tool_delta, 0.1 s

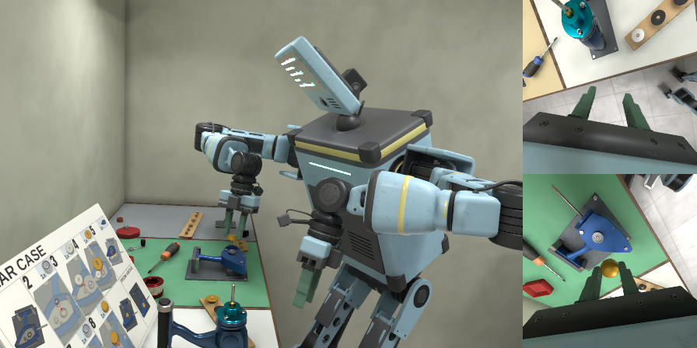R -54 407 1120, -12 98 -16, 91 4 -40, 31. L 111 384 722, -23 96 -17, 40 26 88, 49. Base. Camera 540, 1 19 98, 100 -7 0

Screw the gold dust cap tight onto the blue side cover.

R499501500500500500469 L499499501500500500500 B478496457
